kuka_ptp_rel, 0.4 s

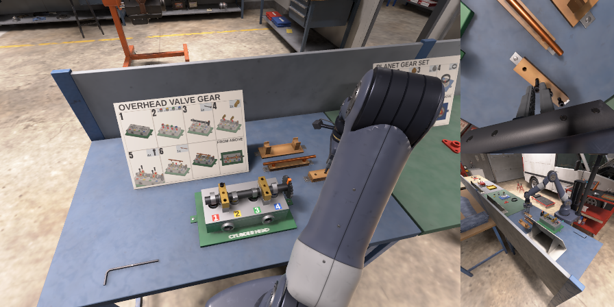R joints 38 43 75 0 61 -97, 465 -310 75, 1 0 -100, 86 -50 1, 11. Torso joints 499. Base. Head -11 46. Camera 20 136 666, 68 -14 -72, -20 -98 0

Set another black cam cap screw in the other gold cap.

PTP_REL {A1 -1.55, A2 -6.94, A3 1.55, A4 0.05, A5 5.33, A6 -7.40}
GRIP(0.0)
